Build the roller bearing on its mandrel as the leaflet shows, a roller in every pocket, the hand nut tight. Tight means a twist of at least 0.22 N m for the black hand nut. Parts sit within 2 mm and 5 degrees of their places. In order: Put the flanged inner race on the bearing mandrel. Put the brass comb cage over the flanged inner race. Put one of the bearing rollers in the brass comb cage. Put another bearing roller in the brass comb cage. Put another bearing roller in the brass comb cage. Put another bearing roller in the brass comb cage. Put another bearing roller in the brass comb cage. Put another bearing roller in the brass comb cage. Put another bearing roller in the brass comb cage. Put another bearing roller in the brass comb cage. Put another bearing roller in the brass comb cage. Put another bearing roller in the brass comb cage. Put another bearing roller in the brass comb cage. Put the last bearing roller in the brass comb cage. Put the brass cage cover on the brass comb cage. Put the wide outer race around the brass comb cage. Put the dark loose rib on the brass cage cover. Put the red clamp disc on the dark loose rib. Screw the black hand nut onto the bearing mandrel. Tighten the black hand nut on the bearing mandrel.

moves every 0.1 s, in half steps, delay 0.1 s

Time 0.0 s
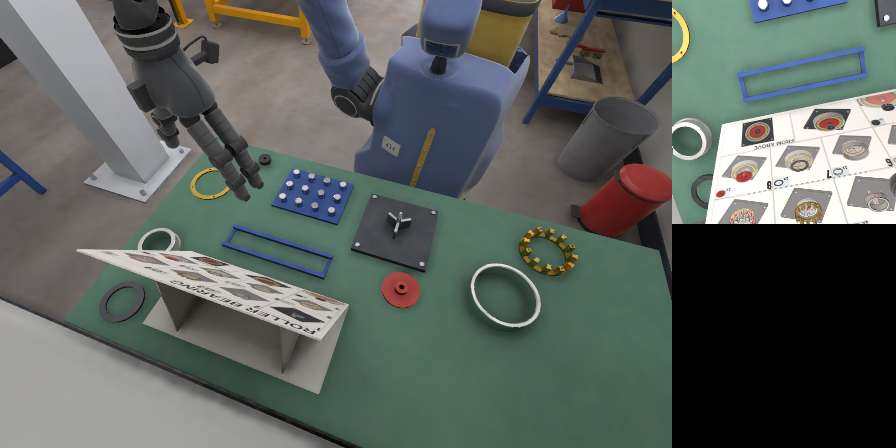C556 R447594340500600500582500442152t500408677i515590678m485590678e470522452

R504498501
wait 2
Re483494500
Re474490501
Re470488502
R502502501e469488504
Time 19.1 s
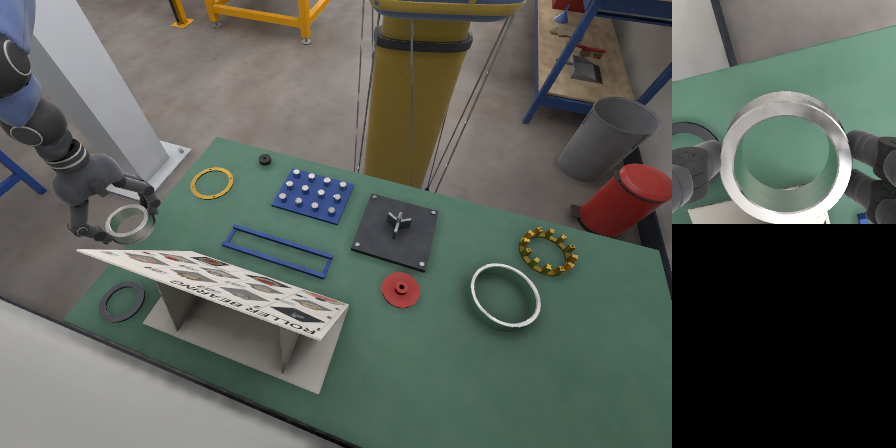C556 R387645348498600500561502579081t500448676i515552678m485552678e380510447

R603484533e499496504
R604490531e501502498
R604494529e503504491
R605494527
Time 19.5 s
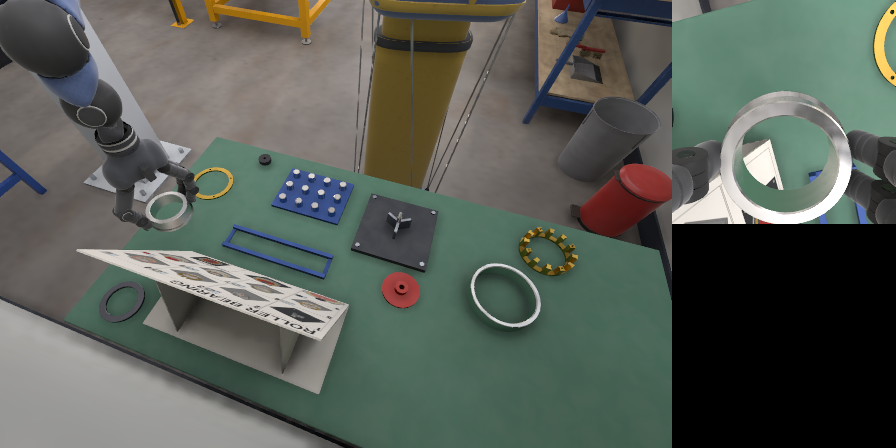C556 R410644355497600500561501579081t500448676i515552678m485552678e380509448

R607492521501498496500
R606492519e511502470
R605492516501500498500e513498464
R606494513
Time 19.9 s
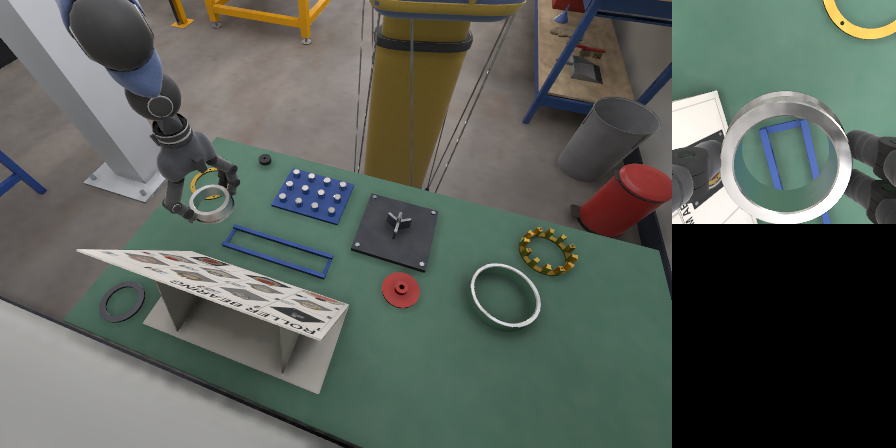C556 R433643359498600500560501580081t500448676i515552678m485552678e382509441

R607494511
R605492508e523502447
R605492508e527500442
R604494506e531502439
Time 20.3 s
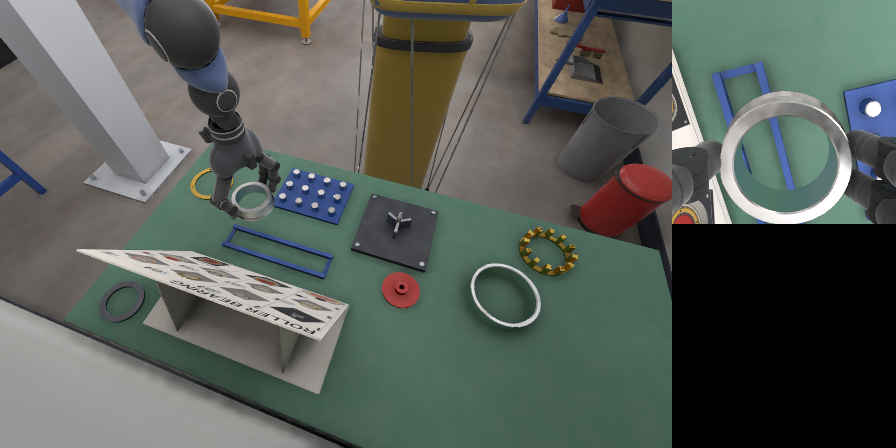C556 R456643360499600500560501580081t500448676i515552678m485552678e388510428

R605494504
R605492504e539502433
R604492501e544504431
R606492500e548510430
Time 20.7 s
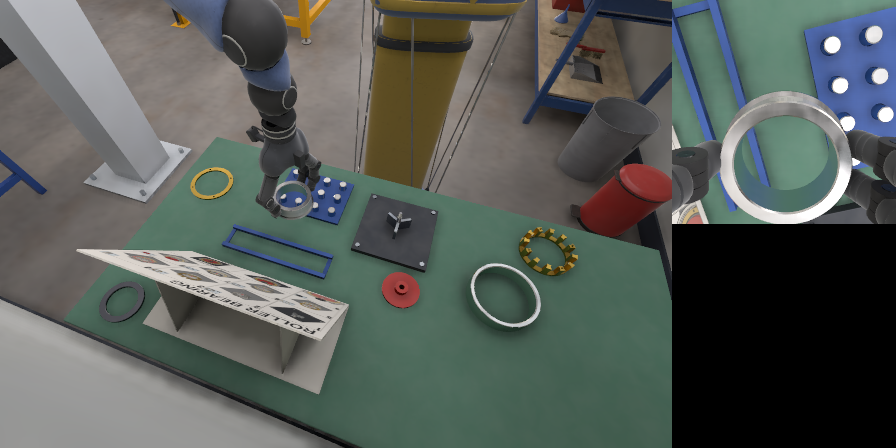C556 R480643360499600500560501580081t500448676i515551678m485552678e398510411

R606494500501500498500e553512430
R604492499e557508429
R604492499e561506431
R604494499e565508432
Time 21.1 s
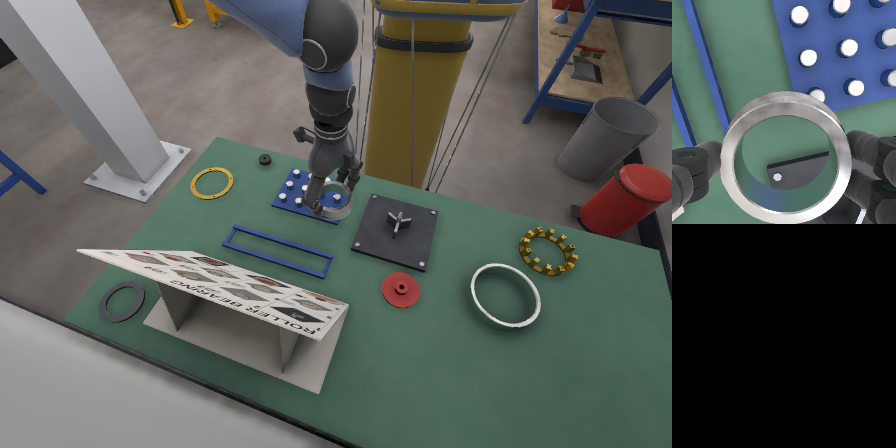C556 R503643360499600500561500580081t500448676i515552678m485552678e412512394

R604492499e569506433
R604494499e572508437
R604498499e575514440
R601504498e575516444
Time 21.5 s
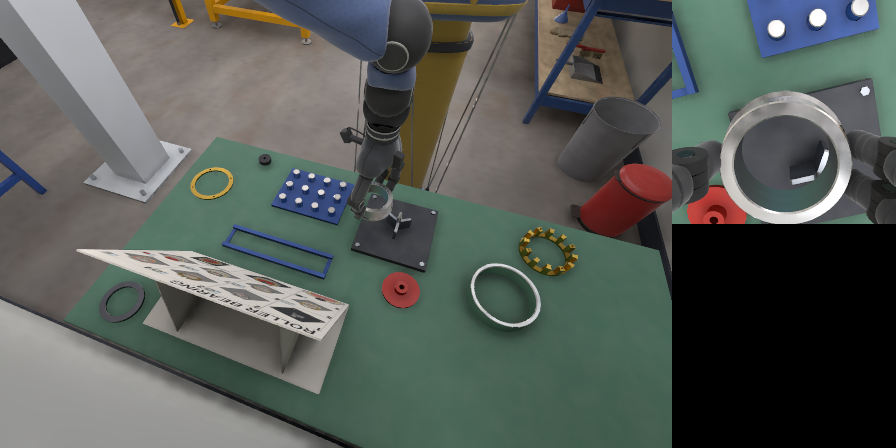C556 R526643359499600500561500580081t500448676i515551678m485552678e430514378

R581516499
R555524501
R526516503
hold
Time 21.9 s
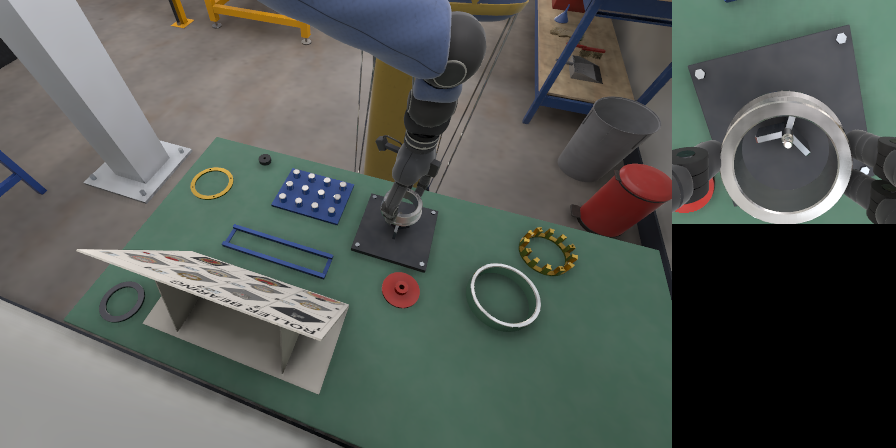C556 R539648358499600500561500580081t500448676i515552678m485552678e442519371

R501494503
hold
hold
hold
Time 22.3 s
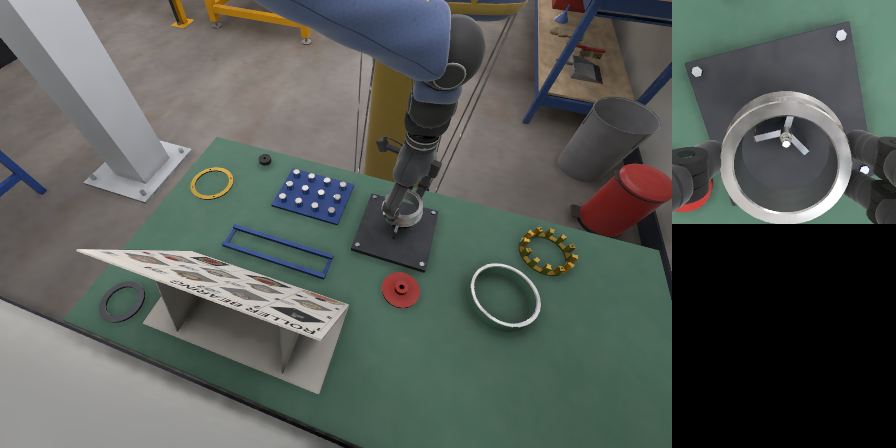C556 R539648359500600500560500580081t500448676i515552678m485552678e442519371

hold
R501494503
R501494504
hold
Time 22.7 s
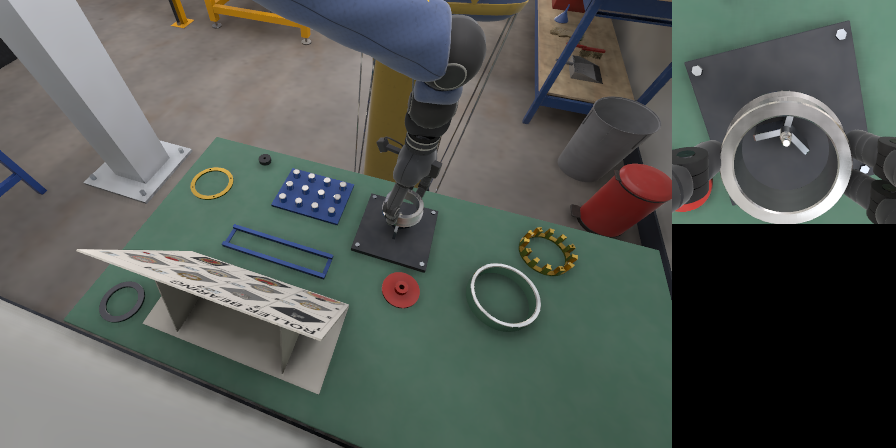C556 R539649359500600500560500580081t500448676i515552678m485552678e441519371

hold
hold
R504512501
R501530503
R501538504
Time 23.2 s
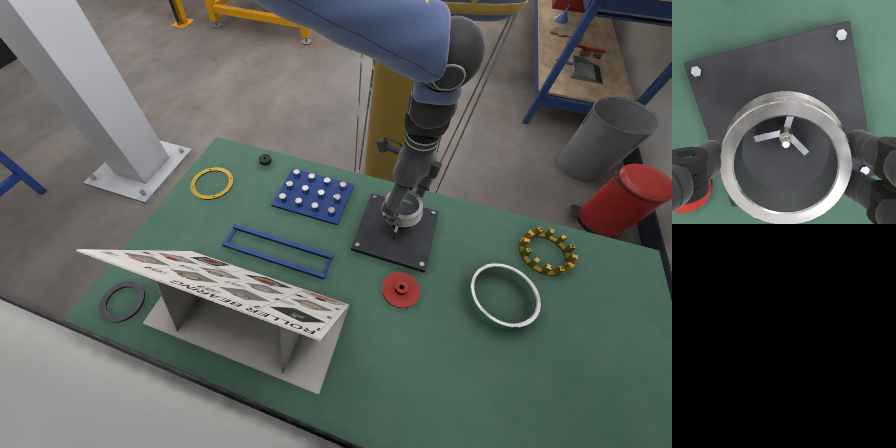C556 R539651359500600500560500580081t500448676i515552678m485552678e442522371

R501536503e501528503
R503528503e502518501
R504520501
R504522501
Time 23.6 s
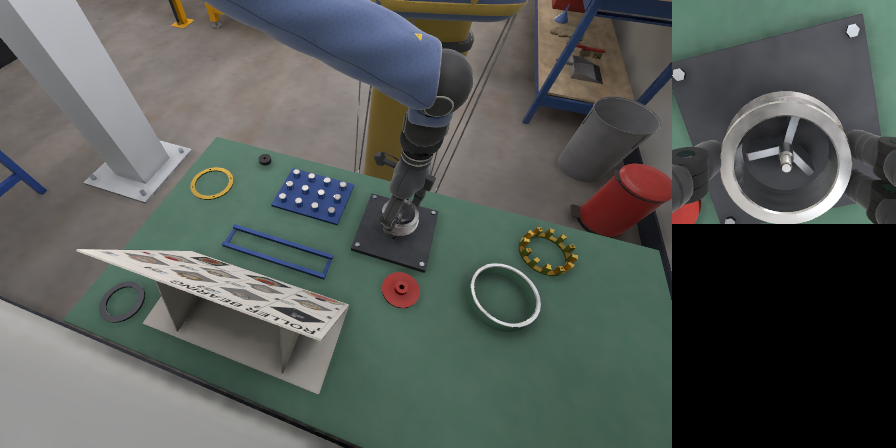C556 R539660359500600500560500580081t500448676i515552678m485552678e443527371

R501530503
R501528503
R501520503
R501508503
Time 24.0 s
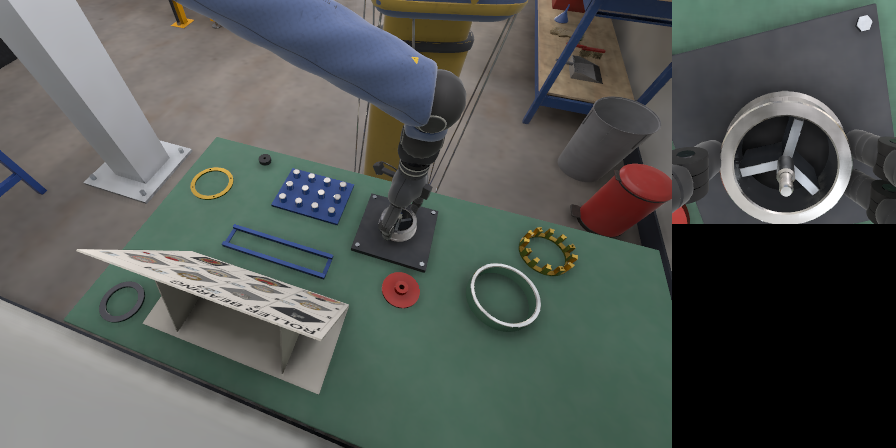C556 R539667359500600500560500580081t500448676i515552678m485552678e444532371

hold
hold
R501492503
R501490503
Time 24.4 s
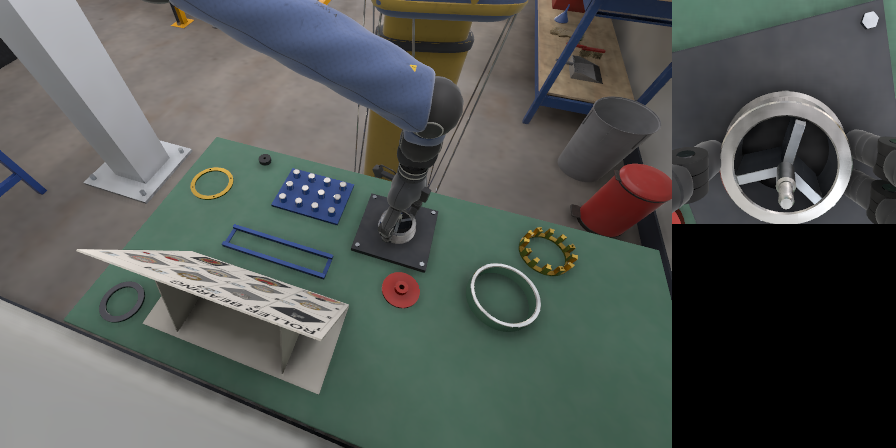C556 R539668359500600500560500580081t500448676i515551678m485552678e444533371

hold
hold
R499494502
R499496502
hold
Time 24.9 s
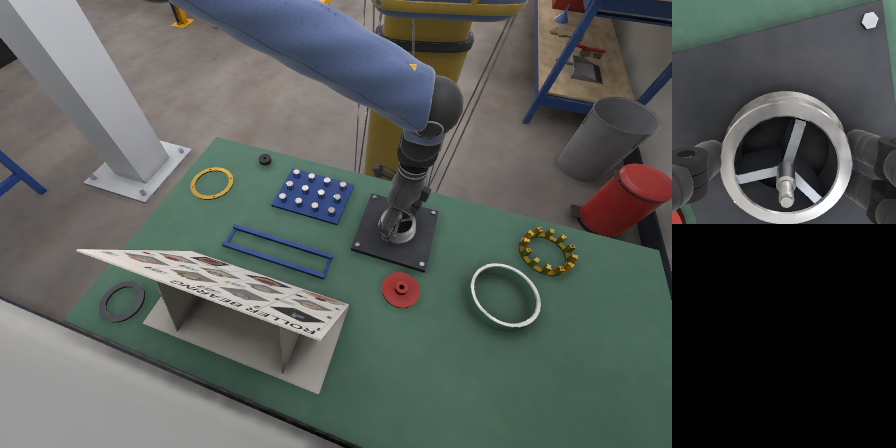C556 R539668359500600500560500580081t500448676i515552678m485552678e444533371

hold
R499492502
hold
R499492504
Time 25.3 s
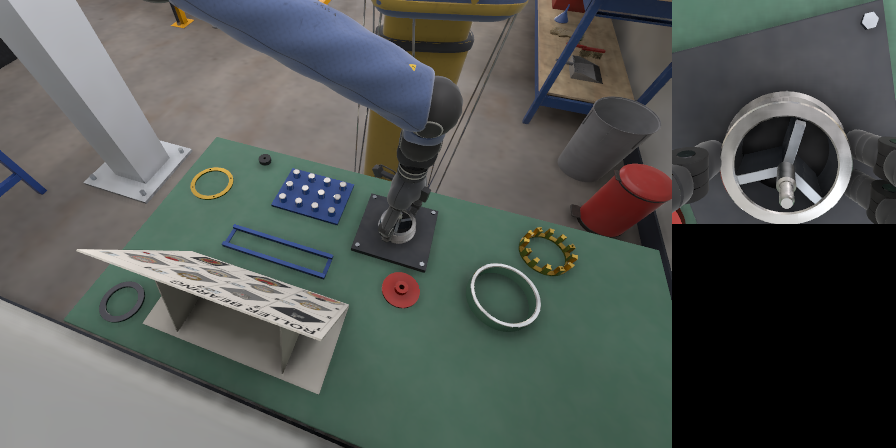C556 R539668359500600500560500580081t500448676i515552678m485552678e443532371

hold
R499494504
R499496504
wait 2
R499498504t500519497i500484498m500484498
Rt500507500i500494500m500494500
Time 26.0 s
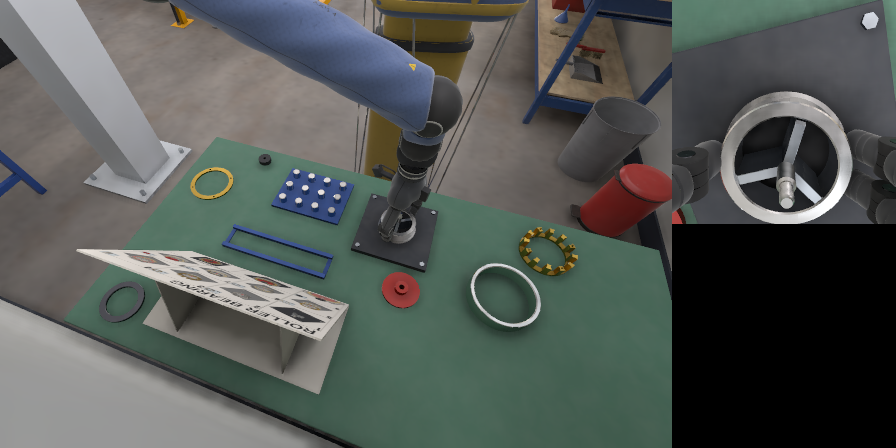C556 R539668359500600500560500580081t500448676i515552678m485552678e443533371

R499496504t500499500i500501500m500501500
R499494504t500498500i500502500m500502500
Rt500497500i500503500m500503500
R502490501t500496500i500504500m500503500
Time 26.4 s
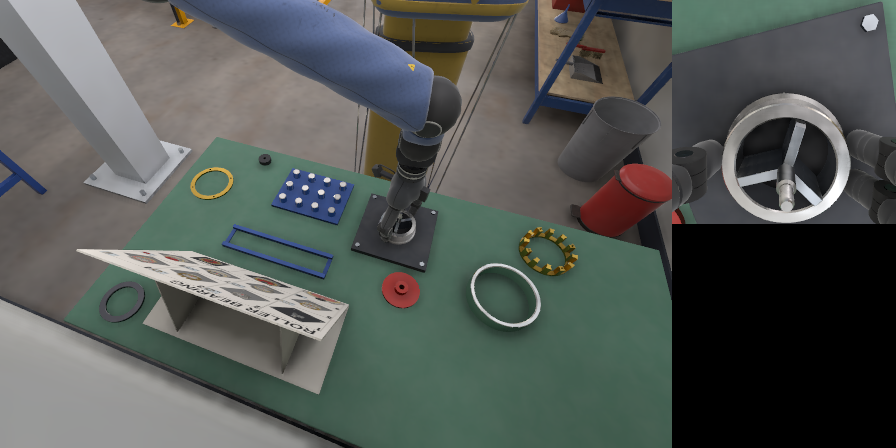C556 R539668359500600500560500580086t500446676i515554678m485555678e443532372

R504470501t500488500i500512500m500512500
R510448501t500481500i500519500m500519500e499466496
R536440496500502500500t500480500i500520500m500519500e523464483
R563448491500504500500i500513499m500512499e549472471
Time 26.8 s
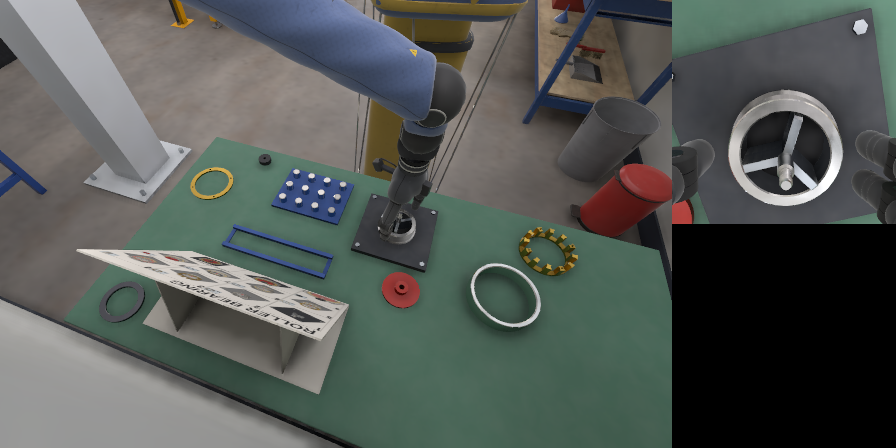C556 R540660359500600500561500579115t500431677i515568679m485569679e445526370

R583472487502504501500t500493500
R595494483502504501500
R599506485499506502500
R599506485497506501500
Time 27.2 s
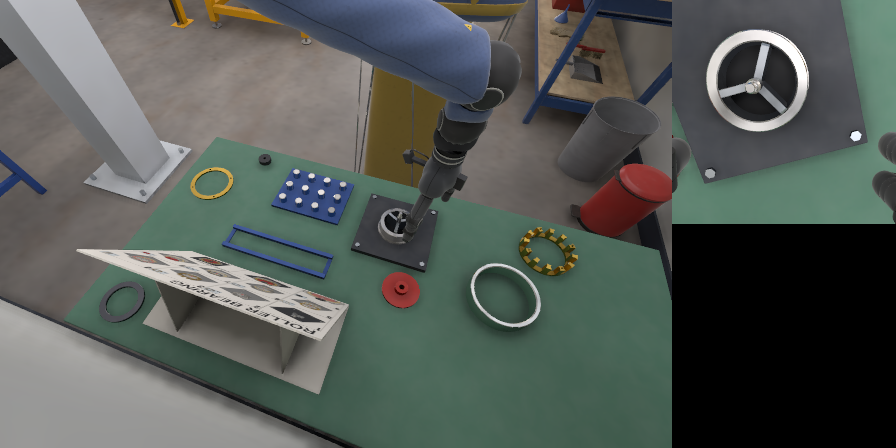C556 R559656356500600501564499577134t500421677i515577678m485577678e463527361

R599506485500506500500e587514472
R598506486500504500500e590514475
R599506485498504499500e590518479
R599506485498506499500e586520484
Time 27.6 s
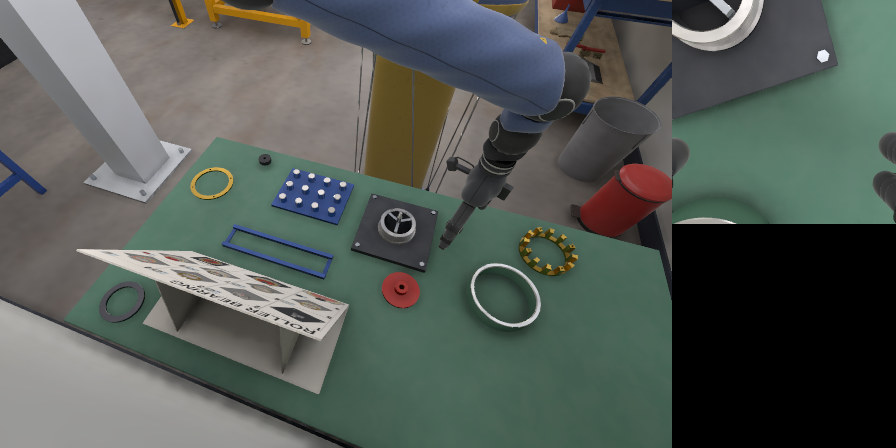C556 R581658352499600501567500575134t500421677i515577678m485577678e484531355

R597506484498506499500e588514487
R597506484498506499500
R599506485498506499500
R599506485498504499500
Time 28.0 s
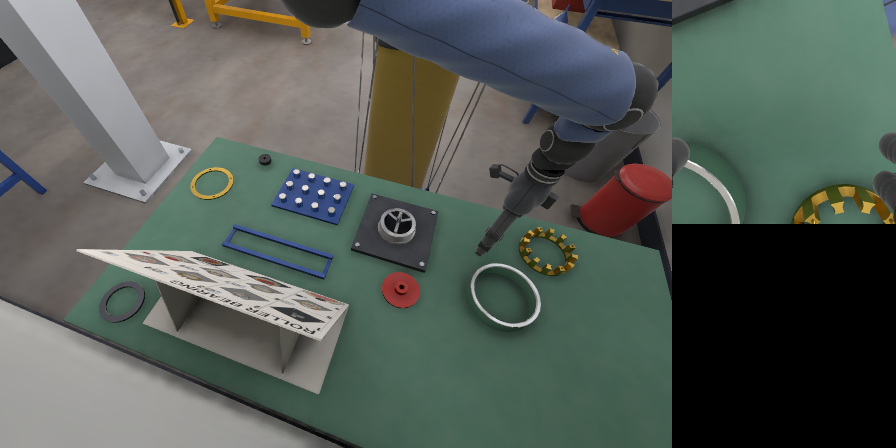C556 R603659348500600500570500571134t500421677i515577678m485577678e505534353

R597506484498504499500
R595506483498506499500
R583504487498506499500
R564504493e564504506
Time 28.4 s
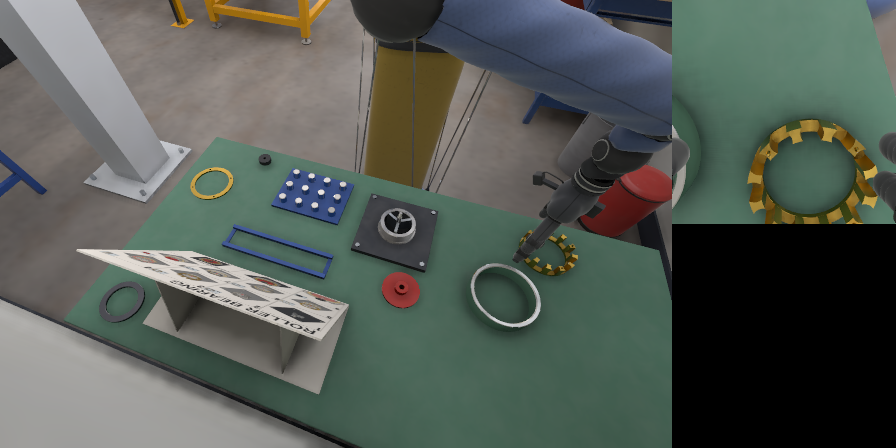C556 R624661344500600501573500568134t500421677i515577678m485577678e525538354

R533500497
R509498499
hold
hold
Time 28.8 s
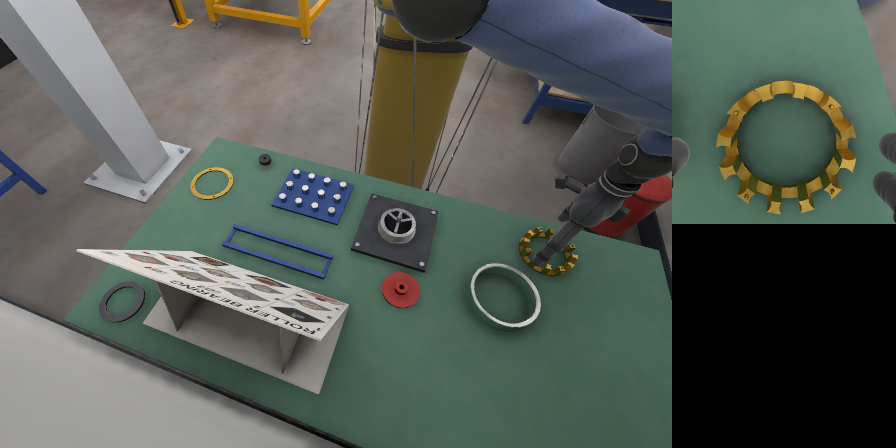C556 R630662343500600500574500568134t500421677i515577678m485577678e530537354

hold
hold
hold
R501498504
hold
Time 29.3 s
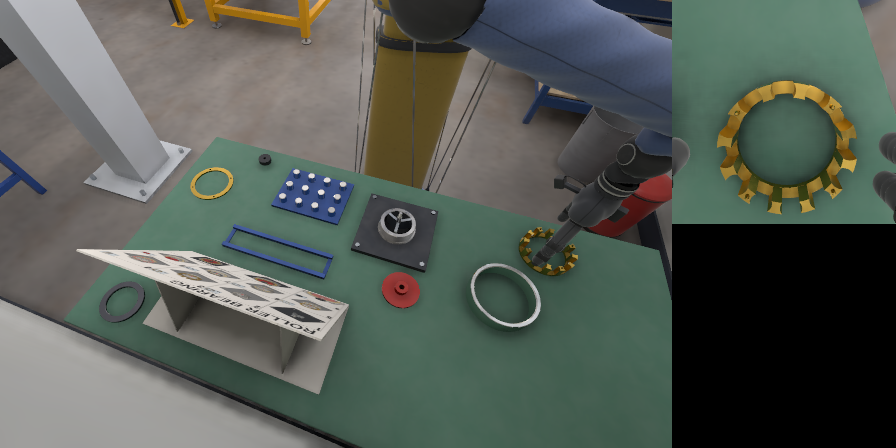C556 R630662343500600500574500568134t500421677i515577678m485577678e529537354

hold
hold
R501514503
R502530505500502500500
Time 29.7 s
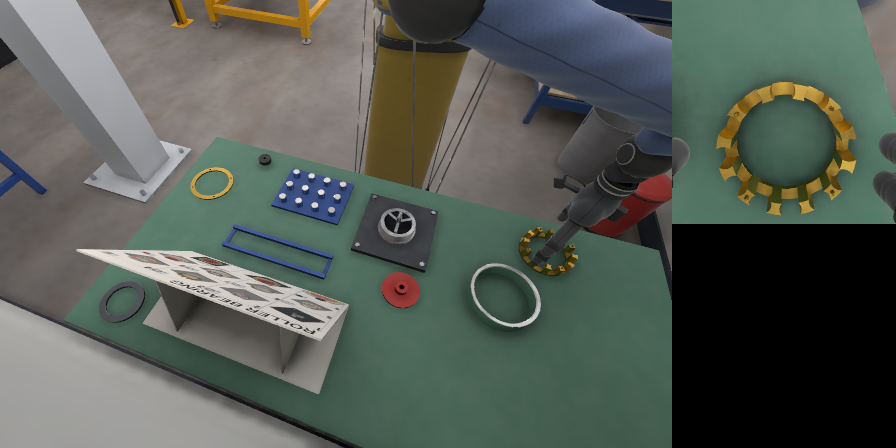C556 R630663343500600500574500568134t500421677i515577678m485577678e529538354

R502536505
R501532503
R499530502
R499524502
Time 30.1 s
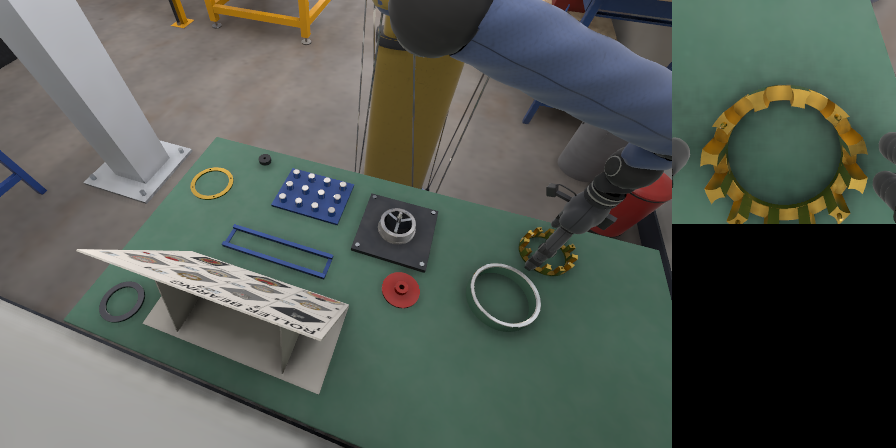C556 R630671344500600500574500567134t500421677i515577678m485577678e531544355

R499512502
hold
hold
hold
Rt500507500i500494500m500494500
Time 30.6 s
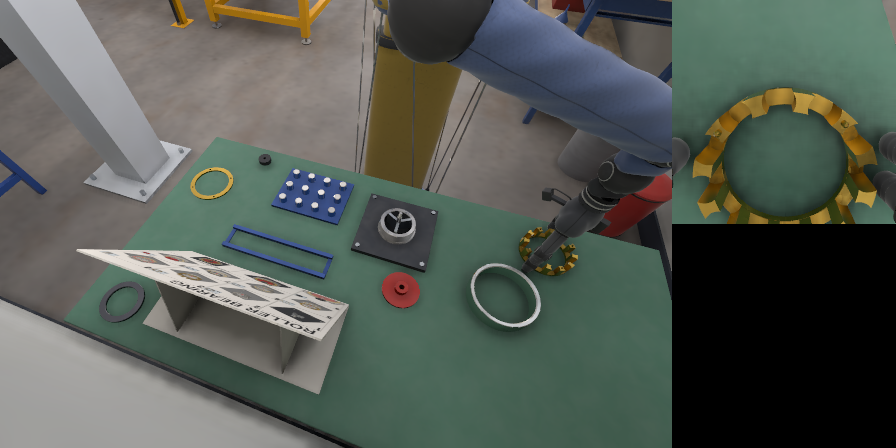C556 R630673344500600500574500567134t500421677i515577678m485577678e531545356

hold
Ri500494500
Ri500494500m500494500
Ri500494500m500499500
Rt500501500i500494500
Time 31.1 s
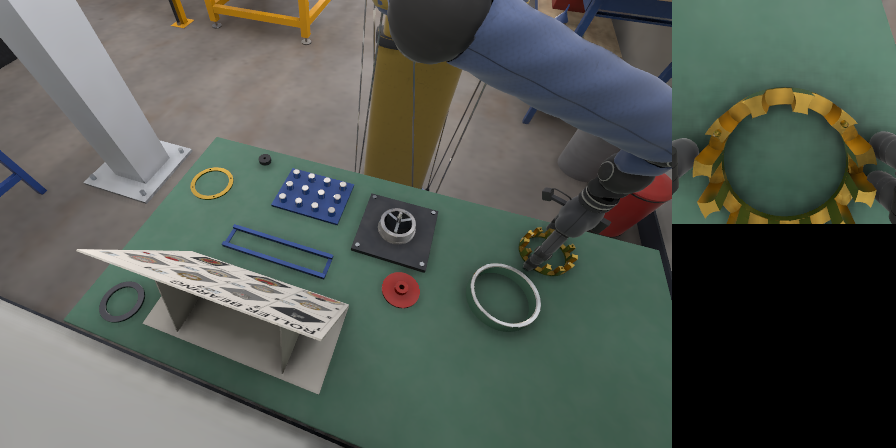C556 R630673344500600500574500567119t500428677i515567678m485571678e531545356

Rt500503499i500494500
Rt500504499i500499500
Rt500504500
Rt500503501i500495501m500495501
Rt500512502i500486501m500487502
Rt500522501i500479501m500480502
R495484502t500525500i500478500m500479501
R483462505t500526500i500478500m500479501
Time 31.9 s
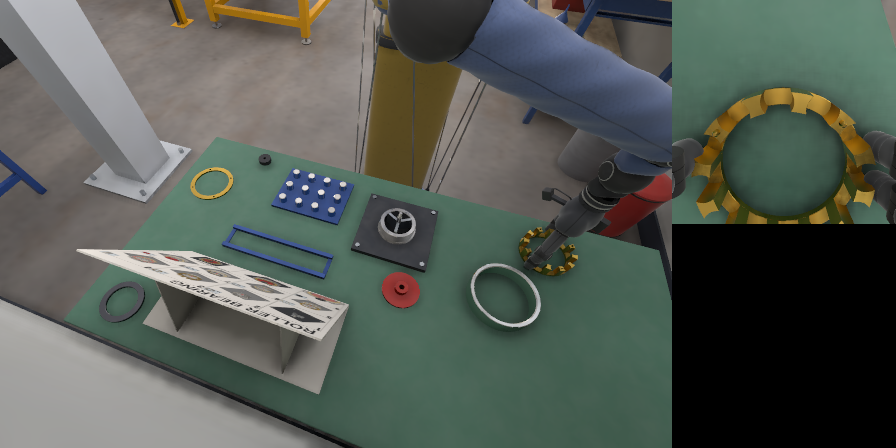C556 R630673344500600500574500567113t500431677i515564678m485569679e530544355

R463444508500502500500t500527500
R435438515500504500500
R412448519500504500500e408470490
R403462521500506500500e402474495
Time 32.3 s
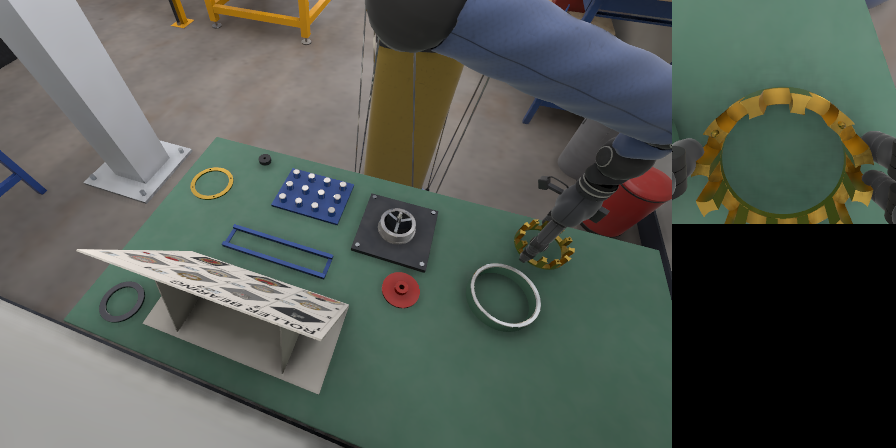C556 R619662346500600499575500566112t500431677i515563678m485569679e515537353

R401472522502506501500e400480500
R401476522502506501500e403476503
R403476521502506501500e412444502
R403476522502506501500e417446506
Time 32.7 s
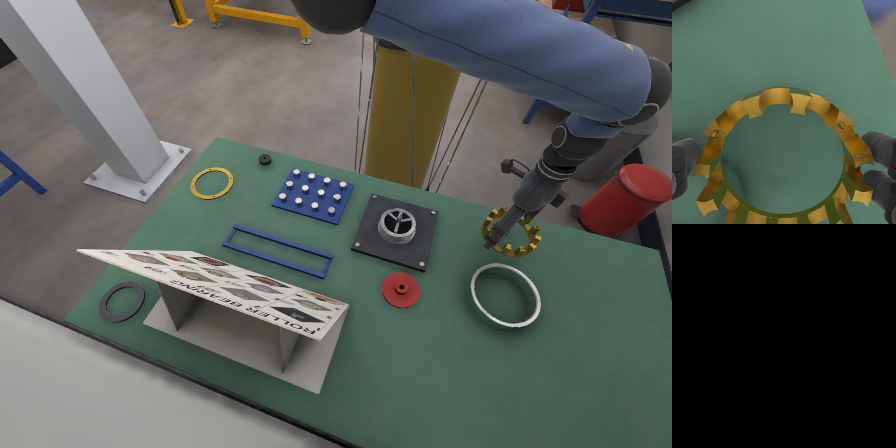C556 R596657350500600499578500562112t500431677i515563678m485569679e494529353

R403474521502504501500e408464514
R401476522502504501500e401474520
R401476520500506500500e404478525
R403476521500506500500e402484531
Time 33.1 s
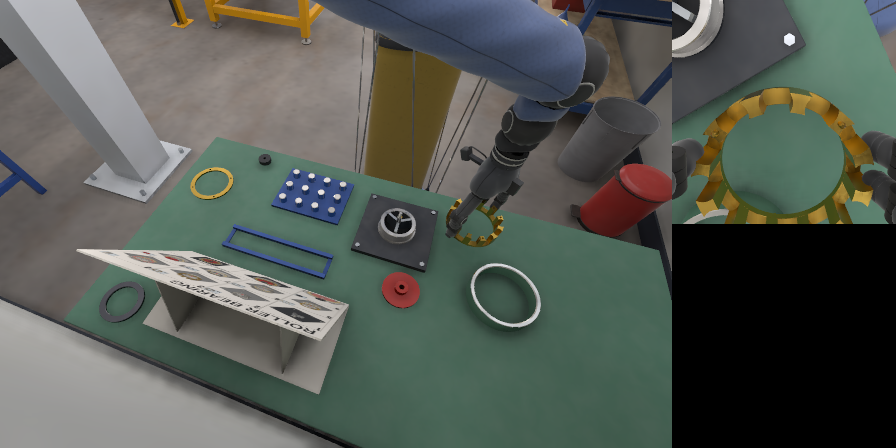C556 R574652354500600500581500559112t500431677i515563678m485569679e472522358

R403476521502506501500e402484535
R403478521502506501500e403482539
R405490521e406486543
R408508520500504500500e414498545
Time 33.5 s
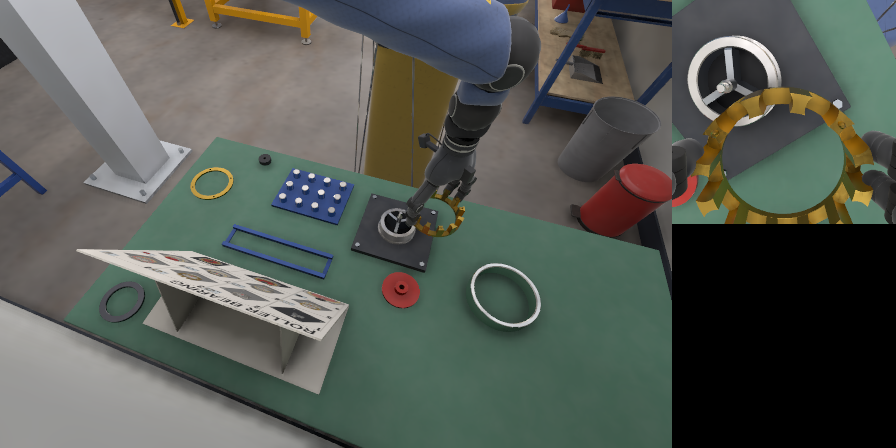C556 R552648359501600500583500555112t500431677i515563678m485569679e450519366

R428528517499506502500
R458544510
R483540505
hold
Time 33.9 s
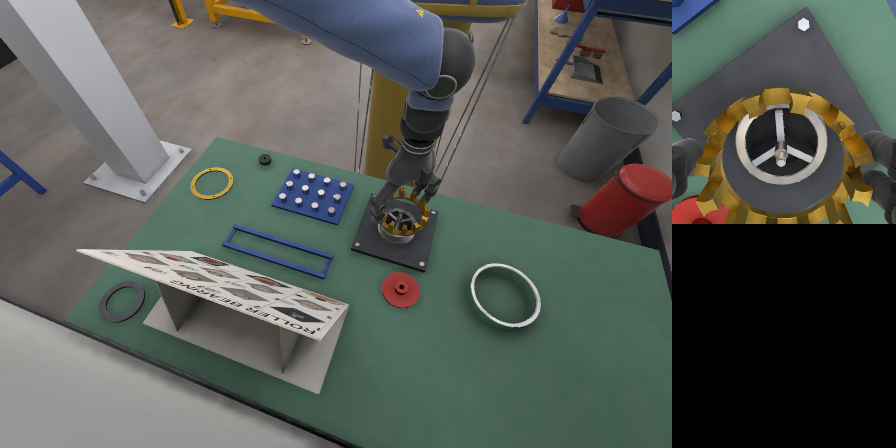C556 R538657361500600500585500553112t500431677i515563678m485569679e441524371

R504498501500500500500
R503494503
hold
R501502503
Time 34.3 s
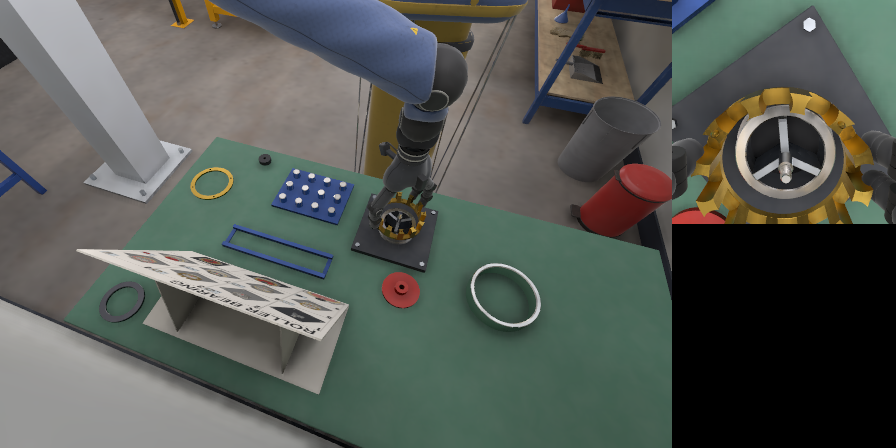C556 R538658361500600500585500553112t500431677i515563678m485569679e441524372

R503516503498500499500
R505528504496500499500
R504532501496500499500
R504528501496500499500e494520506
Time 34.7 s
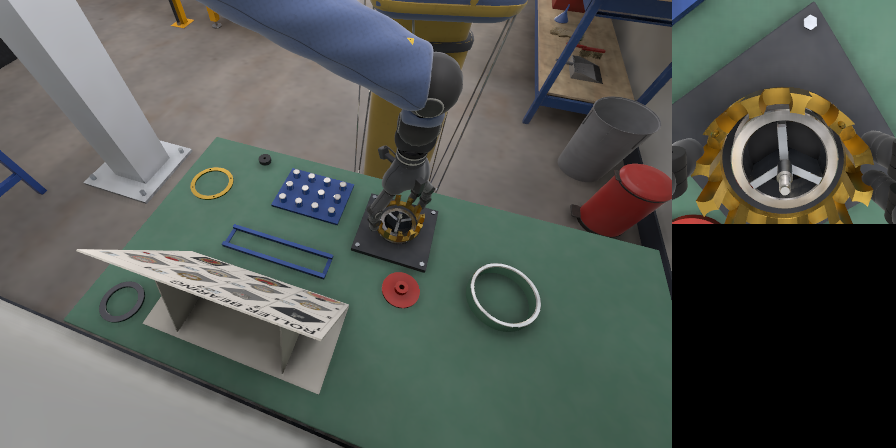C556 R538663362500600499585500553112t500431677i515563678m485569679e441529372

R503520503e494516506
R502514505e492512505
R503510503e497510503
R504504501498500499500e497506503
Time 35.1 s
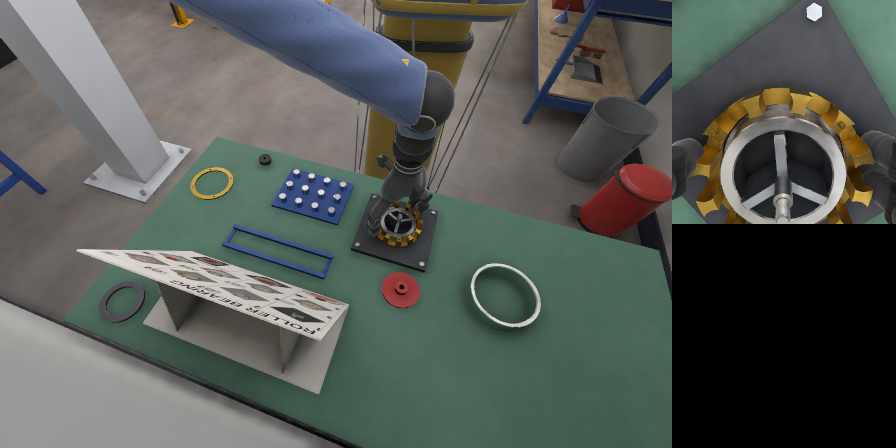C556 R538669362501600498585500553112t500431677i515563678m485569679e442532372

R502498501e494502504
R502496501e494502504
Re494502504
hold
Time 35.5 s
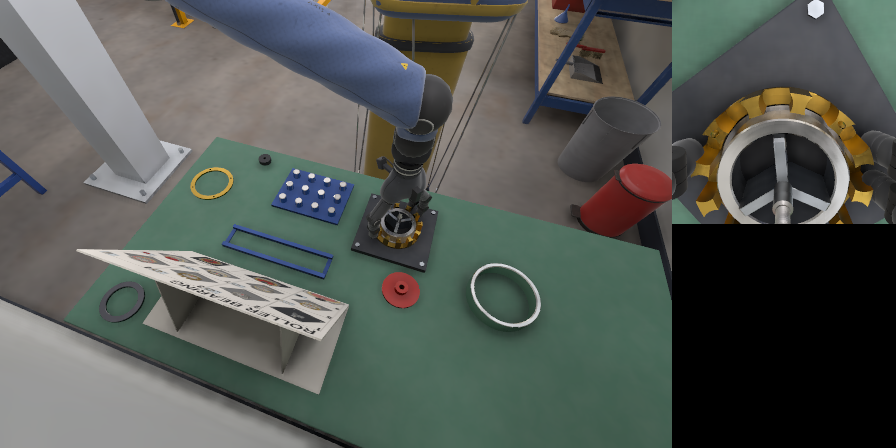C556 R538670362501600497585501553112t500431677i515563678m485569679e442532372

R501500503t500513501i500489501m500490501
Rt500499500i500500501m500500501
R501498503t500498500i500501500m500502500
Rt500498500i500503500m500503500
Rt500497500i500503500m500503500
Rt500492500i500511500m500508500
Rt500493500
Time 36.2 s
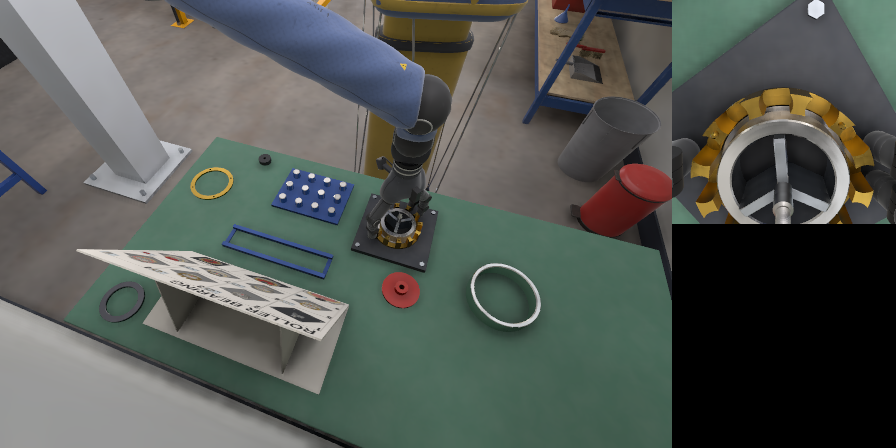C556 R538670362501600497585500553120t500427677i515567679m485573679e441533373

Rt500496500m500503500
hold
hold
R504486501
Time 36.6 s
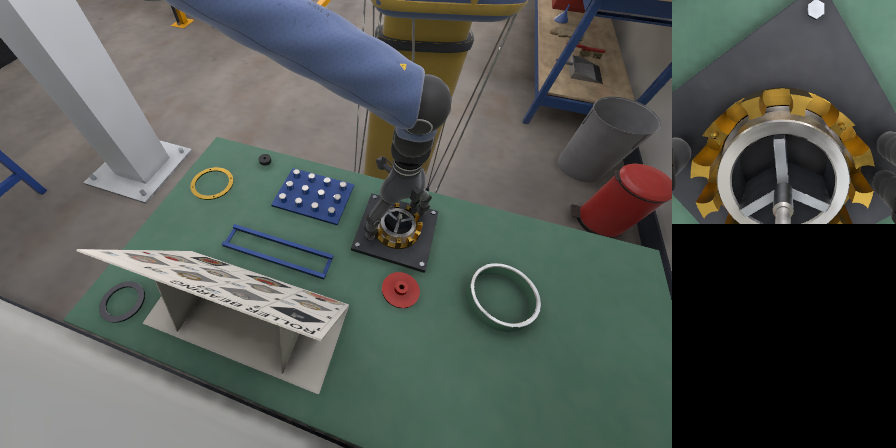C556 R538670362501600497585500553132t500422677i515576678m485577679e441533373

R504468501m500499499
R501454503
R501450503e491466501
R502462501e494472500
